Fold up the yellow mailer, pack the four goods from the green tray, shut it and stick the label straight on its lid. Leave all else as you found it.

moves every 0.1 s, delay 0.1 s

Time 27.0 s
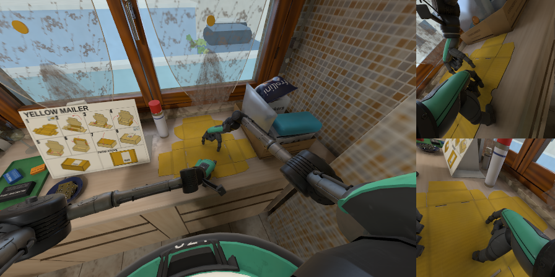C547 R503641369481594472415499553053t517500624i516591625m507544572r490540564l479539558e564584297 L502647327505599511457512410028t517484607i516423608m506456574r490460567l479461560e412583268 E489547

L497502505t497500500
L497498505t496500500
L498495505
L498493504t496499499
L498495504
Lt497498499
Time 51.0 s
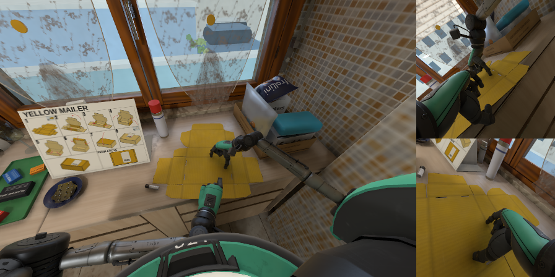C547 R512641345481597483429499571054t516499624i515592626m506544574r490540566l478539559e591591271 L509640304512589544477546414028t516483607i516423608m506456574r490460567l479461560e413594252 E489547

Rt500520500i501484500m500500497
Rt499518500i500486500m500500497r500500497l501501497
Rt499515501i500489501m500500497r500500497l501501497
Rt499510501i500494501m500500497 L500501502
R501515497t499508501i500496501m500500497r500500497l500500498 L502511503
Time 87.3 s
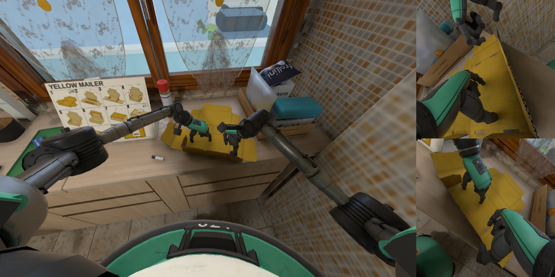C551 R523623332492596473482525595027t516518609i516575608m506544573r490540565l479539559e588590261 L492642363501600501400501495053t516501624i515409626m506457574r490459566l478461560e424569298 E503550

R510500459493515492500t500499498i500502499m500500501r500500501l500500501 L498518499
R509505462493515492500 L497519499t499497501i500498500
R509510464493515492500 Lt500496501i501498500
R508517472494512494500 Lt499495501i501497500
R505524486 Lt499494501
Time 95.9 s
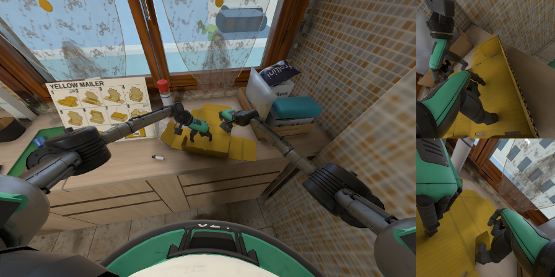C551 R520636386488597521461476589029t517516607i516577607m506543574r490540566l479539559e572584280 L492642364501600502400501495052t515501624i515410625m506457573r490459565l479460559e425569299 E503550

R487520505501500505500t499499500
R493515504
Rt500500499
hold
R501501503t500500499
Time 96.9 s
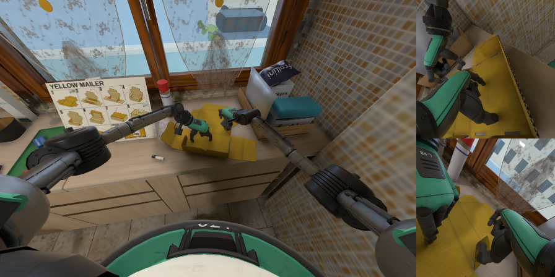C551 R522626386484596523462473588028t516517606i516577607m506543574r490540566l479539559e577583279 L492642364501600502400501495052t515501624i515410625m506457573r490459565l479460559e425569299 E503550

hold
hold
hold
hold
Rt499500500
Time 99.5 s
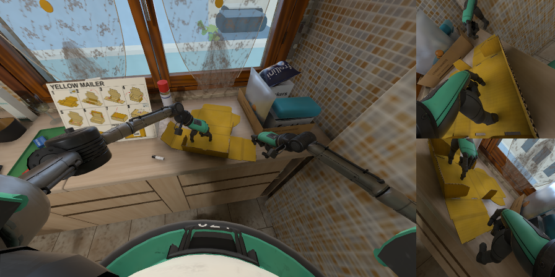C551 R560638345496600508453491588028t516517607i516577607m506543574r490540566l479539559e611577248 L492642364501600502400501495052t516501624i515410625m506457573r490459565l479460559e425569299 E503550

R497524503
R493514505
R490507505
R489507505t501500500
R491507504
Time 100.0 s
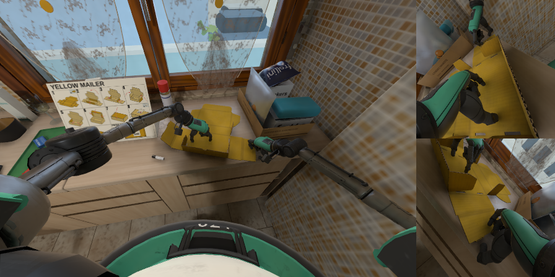C551 R557645346497600508453492588028t514517606i516577607m506543574r490540566l479539559e608580250 L492642364501600502400501495052t515501624i514410625m506457573r490459565l479460559e425569300 E503550

Rt503499500
R497505502t504499500
R497499502500500502500
R496491503500500504500t505499500
R494482504501501507500t505499500
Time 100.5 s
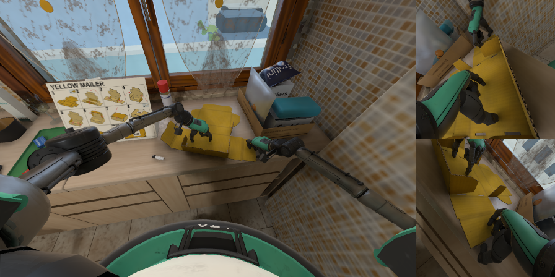C551 R556644346496600507453491588029t514517607i516577607m506543574r490540566l479539559e608580249 L492642364501600502400501495053t516501624i515410625m506457573r490459565l479460559e425569299 E503550

R490478505501500508500t504500500i500497500
R483478504501494506500t502500500i501492500
R478481504501487502500i501488500
R474486503501484498500t503503500i500499499
R473492503500483495500t504505500i500502499m500500499r500500499l500500499
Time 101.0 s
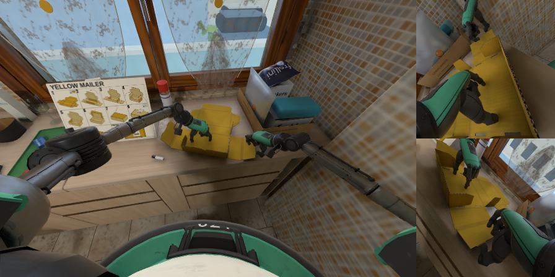C551 R551633347488599509444486582026t512515607i517568608m506543574r490540566l479539559e609577252 L492642364501600502400501495053t515502624i515410625m506457573r490459565l479460559e424569300 E503550

R473499502499483493500t505510498i500499499m500500498r500500498
R476505503499484491500m500500497r500500497l500501498
R483509503499490494500t505508499i501495499m500500497r500500497l500501498
R491510503499495497500t504506500i501496499
R497511502t503506500i501495499m500500498r500501498l501500499
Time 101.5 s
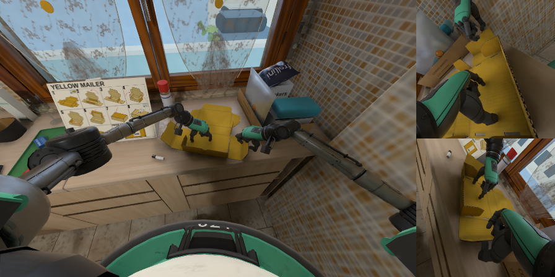C551 R542630347498600507425494566016t515524604i518567606m506544571r490540563l478540557e607577259 L492642364501600502400501495052t515501624i514410625m506457573r490459565l479460559e425569300 E503550

Rt502505501i500495499l501500499
Rt501504502i500495499
Rt501503503i501495499l500500499
Rt501503503i501495499m500500499
Rt500504503i501494499r499500499
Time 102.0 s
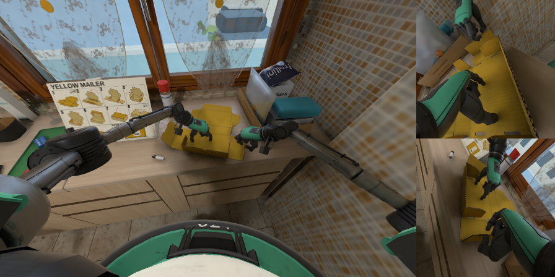C551 R542630346498600507425494565001t518535601i519559605m506543569r490541561l479540556e606577259 L492642364501600502400501495052t515501624i514409625m506457573r490459565l479460559e425569300 E503550

Rt500504502i501494499l500500499
Rt500504502i501493499
Rt500505501i501492497
R501506504499499499500t500506500i501491496m500501499r500500499
R494498505499494495500t500506500i501490496
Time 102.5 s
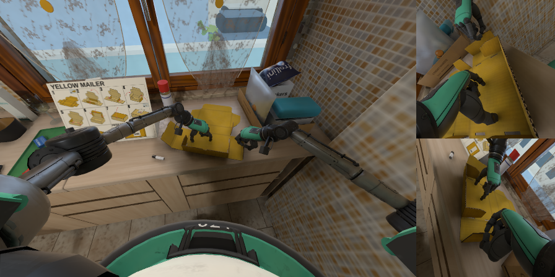C551 R542630347498600507424494565000t518541600i519555606m506543568r490541560l478540555e606577259 L492642364501600502400501495052t515501624i515409625m506457573r490459565l479460559e425569300 E503550

R485490507499489491500t501506500i502490495r500501499
R477484509499490491500t501507499i502490495m500500499l500501499
R474483509498496492500t501510496i502490494r500501499
R471487509498499491500t499497504i499501503m500499507r500499507l501499505
R479493508t500501503i500499502
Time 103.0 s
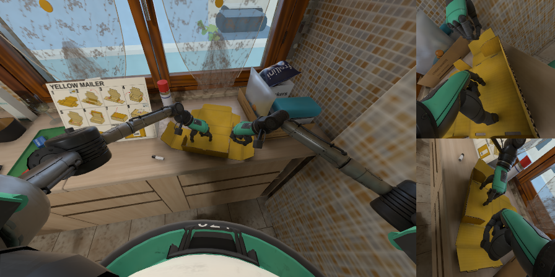C551 R533624348510599506417505556000t518542603i520552606m507544567r490542559l478541554e599577269 L492642364501600502400501495053t516501624i515410625m506457573r490459565l479460559e425569299 E503550

R491498506499500497500t500500501i500499500r500499506
Rt502511494i503488492m500501500r500500499l500500499
R500502503t503519487i504481485m500500497r500500497
R500502503t502514491i503485490l501500497 L500502503
Rt501509495i502491494m500500497r500500497l501501497
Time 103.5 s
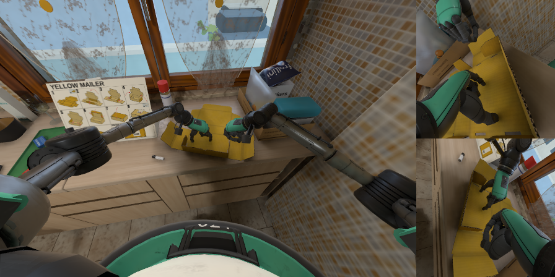C551 R529623349515599505418509556000t518542605i519552607m507543571r490540564l479539557e597577271 L492642364501600501400501495052t515501624i515410625m506457573r490459565l479460559e425569300 E503550

Rt500504497i501495497m500500497r500500497
Rt500499500i500500499m500500497l500500498
Rm500500497r500500497l500500498
hold
Rt500499501i500501502m500500498
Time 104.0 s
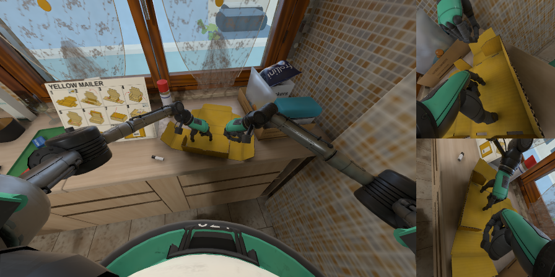C551 R529623349515599505418509556000t518541605i519553608m507543567r490540560l479540554e597577270 L492642364500600501400500495051t515499624i515409626m506457573r490459565l479460559e425569299 E503550

Rt501492508i498513513m500500501
Rt496471519i496534519m500500502r500500502l500500501
Rt498454517i497548512m499500506r500500504l500500503
Rt496456508i498536503m499500506l500499503
R500500501t500473500i500518498m500500506l501498503
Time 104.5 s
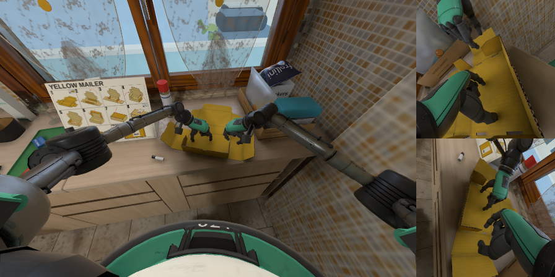C551 R529623348515599505418509556047t515506625i515593626m506543570r490540561l478540555e597577270 L492642364500600501400500495051t515499624i515409626m506457573r490459565l479460559e425569298 E503550

R500500501t500488498i500506499r500500502l501499503
Ri500504499r500500502
Rt500499500r500500502
R508499499500499501500t500504501i500491501r500500502l500501502 L500505500
R529497495500495503500t500510501i500488501 L500512500
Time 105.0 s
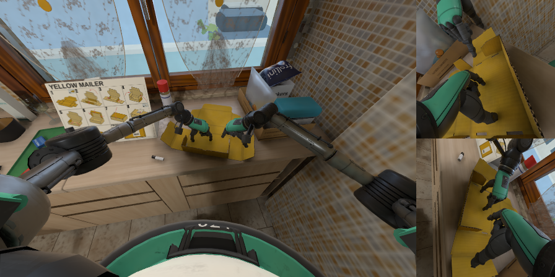C551 R529623349515599505418509556072t515487623i515605624m507543575r490540565l479539558e598576270 L492642364500600501400500495051t515499624i515409626m506457573r490459565l479460559e425569298 E503550

R548497491501492506500t500513502i500489501l500500501 L499517499
R557503490501491507500t500513501i500490500 L498518499500500500500
R549513493501492506500i500487500 L498518499
R528521498i500488500
R509525502t500502498i500495500
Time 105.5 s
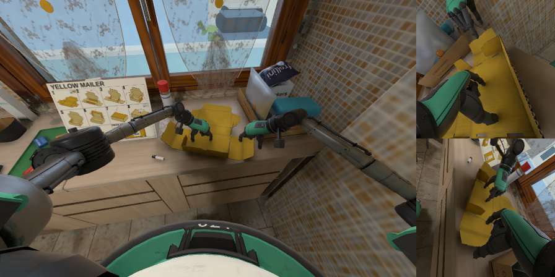C551 R550624345505599509411500545045t515504626i515584625m507543575r490540566l479539560e610572259 L493642365501600502400501495053t515502624i515411626m506457573r490459565l479460559e426569300 E503550

R500527503499500500500t500508499i500497500
R500523503499500500500t500510500
R500513503t500507500i500490499m500500499r500500499l500500499
R500505503t500499500i500499500m499500500r500500501l500501500
Rt500499500i499500500r500500501l500501500
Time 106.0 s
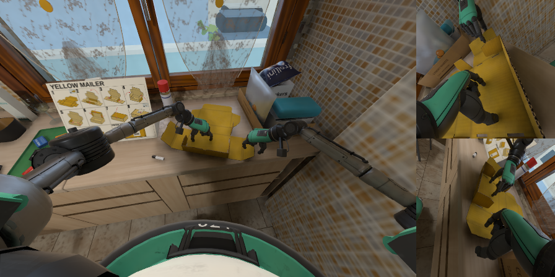C551 R551634344504600508410500544031t515513625i515575625m507543574r490540565l479539559e608575258 L493642365501600502400501495053t516502624i515411626m506457573r490459565l479460559e427569300 E503550

Rt500502500i500505501r500500501l500500501
Ri500502500
R498501504t500504500i500495500m501500500
R492501505t500507500i500489500
R487500506t500512500i500488500
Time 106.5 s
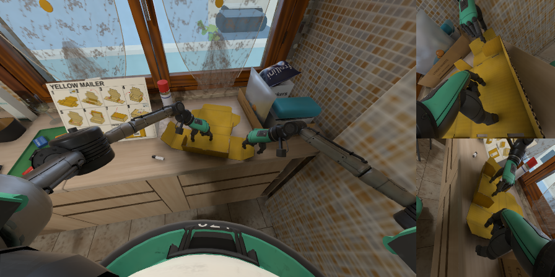C551 R551634345504600508410500544030t515515625i515576625m506543574r490540567l478539560e607575259 L493642365501600502400501495053t515502624i515411626m506457573r490459565l479460559e427569300 E503550

R484499506t500512500i500494500
R485498506t500507500i500497500
R486497506t500504498i501492498m500500499r500500499l500500499
R489497506t502516495i503479493m500500497r500500497l501500497
R494498505t503527490i505470487
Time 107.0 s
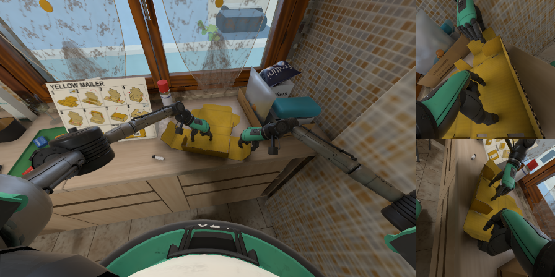C551 R544632346504600508410500544012t515526624i516563625m507543574r490540566l478539560e605576262 L493642365501600502400501495053t515502624i515411626m506457573r490459565l479460559e427569300 E503550

Rt503525490m500500497r500500497l501501497
Rt502519493i503486494m500500497r500500497l501500497
Rt502517494i502488495m500500497r500500497
Rt503524489i504481490m500500497r500500497l500500498
R499500504t504529485i505478486m500500497r500500497l500500498
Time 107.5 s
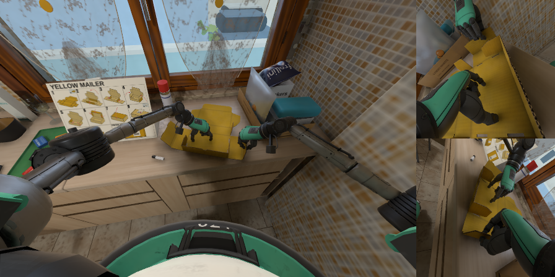C551 R543631346504600508410500544000t516536622i518548620m507543569r490540561l479539555e604576262 L493642365501600502400501495053t515502624i515411626m506457573r490459565l479460559e427569300 E503550

R498495504t504530484i505477485m500500497l500500498
R497488505t505533483i506474484m500500497r500501497l500501498
R495483506i506473483m500500497l500501498
R495484506t505533483i506472483
R496490505
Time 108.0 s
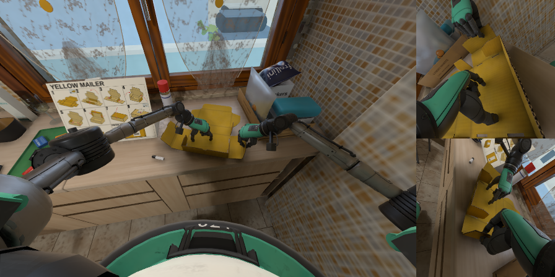C551 R541626347504600508410500544000t515537622i518548621m507544564r491541557l479540552e605575264 L493642365501600502400501495053t515502624i515411626m506457573r490459565l479460559e427569300 E503550

Ri506472481m500501499r499501499l500501499
hold
Rt506535482
R500500504r500502499
R492492506499500498500
R481483509498500495500
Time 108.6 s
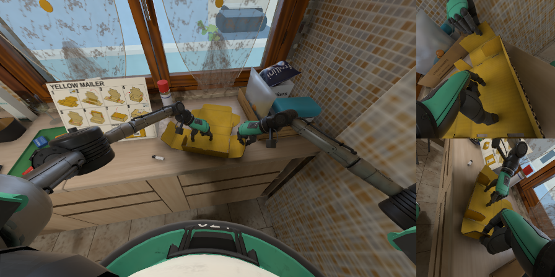C551 R540624347505600508410501545000t515536623i518547622m507544563r490542556l478541551e604575265 L493642365501600502400501495053t515502624i515411626m506457573r490459565l479460559e427569300 E503550

R469480511498500491500
R463484512497500488500
R461492512497500486500
R462498512497500485500
R474501510498500489500
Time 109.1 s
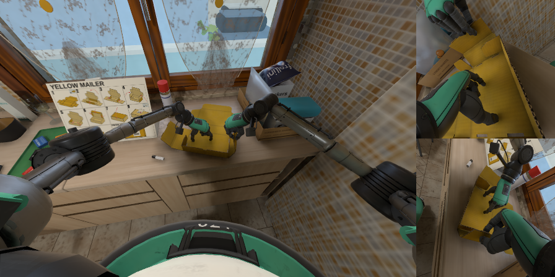C551 R525617350523597504412519544000t515537623i518548622m507545563r490543556l478541551e590574280 L493642365501600502400501495053t515502624i515411626m506457573r490459565l479460559e427569300 E503550

R488501507
Ri506471479
hold
hold
R512501502501500506500t504521491i504481489
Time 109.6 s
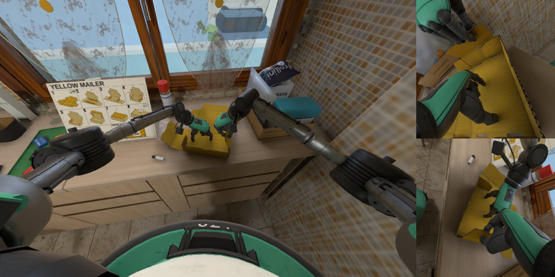C551 R521617351529596503414525544000t515537622i518548622m507545563r490543556l478541551e587573283 L493642365501600502400501495053t515502624i515411626m506457573r490459565l479460559e427569300 E503550

R525501499502500512500t501504499i501497499
R536504497503500515500t500499500i500501500
R537507497502500514500t500499500i500502500
R532507497502500512500t500499499e528497473
R523503498501500509500t500498500i500502500
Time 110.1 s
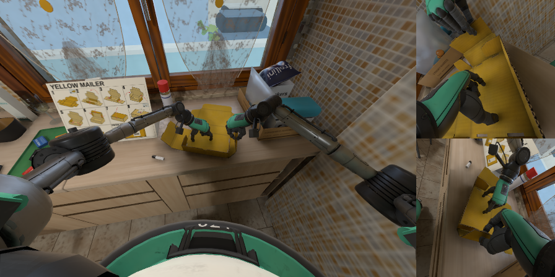C551 R533618349510599507411506545000t515534623i518550623m507545563r490543556l478541551e601574269 L493642365501600502400501495053t515502624i515411626m506457573r490459565l479460559e426569300 E503550

R513492501500500505500t500493500i499510501m500500502r500498502l500499501
R504481502t500488501i498519502m500500504r500499504l500499503
R500474503t500490501m500497506r500497505l501497504
R500475504t500494501i498511501m499499507r500499506l501499506
R500484504m499500506l500500504
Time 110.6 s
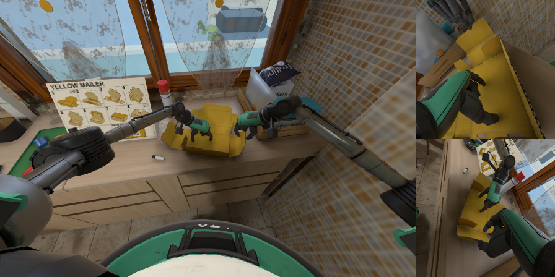C551 R538610348504600508410500545017t515523624i516568625m507543568r490541560l479539554e605571268 L493642365501600502400501495053t516502624i515411626m506457573r490459565l479460559e427569300 E503550

Rm499501505r500500504l500500503
Ri500501500m500500502l500500502
Rm500500502r500500502
Rl500500501
R499505513500501499500t500501500r500500501
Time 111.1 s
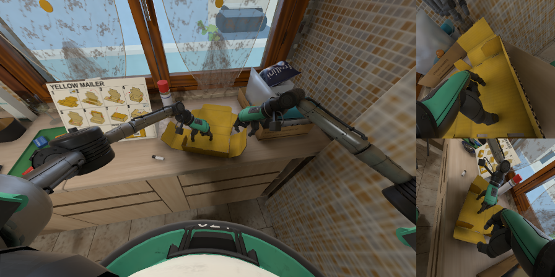C551 R538607348504600508410500544020t515522624i515572625m506543574r490540565l478539559e605570268 L493642365501600502400501495053t516502624i515411626m506457573r490459565l479460559e427569300 E503550

R497512530501502496500t501508499i501493499m500501499r500500499 L497519499
R494518543501502494500t500501500i500499500m500501500r500500501
R494520548502503494500t500505499i500496499r499500500
R494519549502503494500t500514497i501487497m500500498r500500498l501500498
R495519549503503493500t500501500i500499500m500500501r500500501l501500500
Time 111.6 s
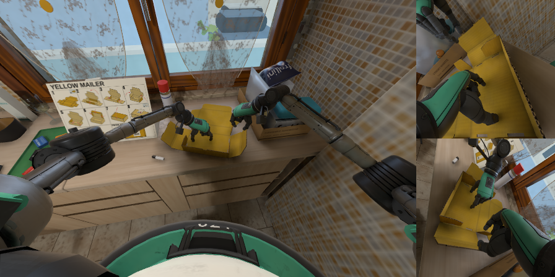C551 R536614366512599509413506548011t515529623i516566624m506544573r490540565l478539559e593571280 L493642365501600502400501495053t516502624i515411626m506457573r490459565l479460559e427569300 E503550

R494518549503503493500t501507499i501494499m500500499r500500499l501500499
R494517549503503493500t500490502i499508502m500500502r500500502l500500502
R495518540502503494500l500500501
R498522523r500500501
R500527509
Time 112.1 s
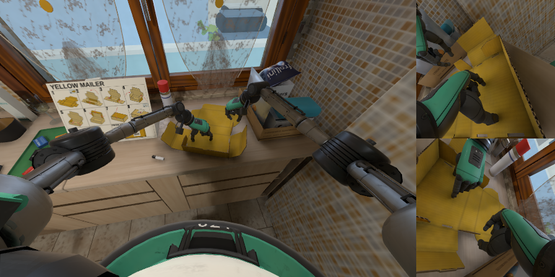C551 R534622384522597511416514553016t515525624i516568625m506544574r490540566l479539559e575568292 L493642365501600502400501495053t516502624i515411626m506457573r490459565l479460559e427569300 E503550

R502528504
R501523503
R500513503
hold
hold
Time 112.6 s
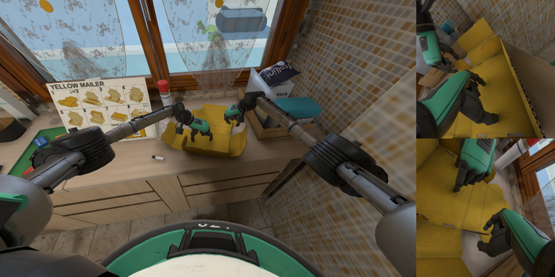C551 R534630385523597512416513553017t515524624i515569625m506544574r490540566l479539559e572570291 L493642365501600502400501495053t516502624i515411626m506457573r490459565l479460559e427569300 E503550

Rt500505500i500497500
hold
Rt500505500i500497500
Rt500504500i500496500
Rt500504500
Ri500496500
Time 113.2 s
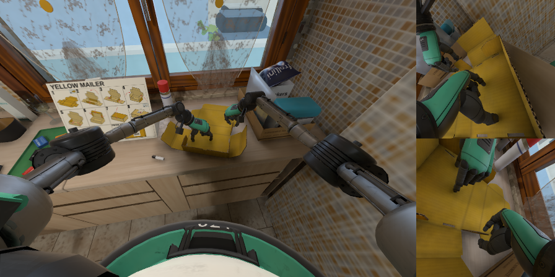C551 R534630385523597512416513553008t516531624i516564625m506544574r490540566l479539559e572570291 L493642365501600502400501495053t516502624i515411626m506457573r490459565l479460559e427569300 E503550

Rt500504500i500496500
Rt499504500i500496500
Rt499504500i500496500
Rt499504500i500496500
Rt500504500i500496500
